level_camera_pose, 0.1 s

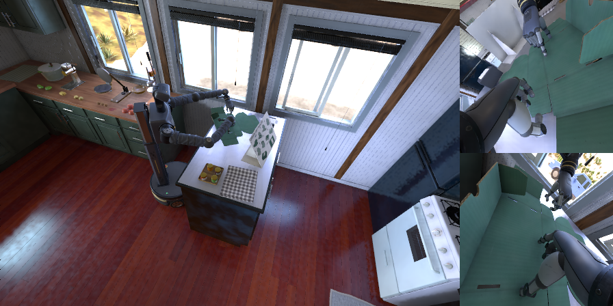R 53 1314 1556, 1 100 1, 9 -1 100, 73, tips 16 -14 121, 15 103 124, 6 44 74, -10 40 66, -21 39 60. L 51 1311 1804, 6 99 -9, -49 11 87, 25, tips 16 -20 107, 16 -74 108, 6 -44 75, -10 -40 66, -22 -39 59. Base. Camera 1327, 3 73 68, 100 -4 0
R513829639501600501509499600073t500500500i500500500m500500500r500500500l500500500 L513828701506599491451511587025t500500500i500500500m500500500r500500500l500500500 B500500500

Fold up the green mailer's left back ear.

R513833638500600500508500600058t503507502i501489503l499500501 L513829701506599491451511587024t499500500l500500501
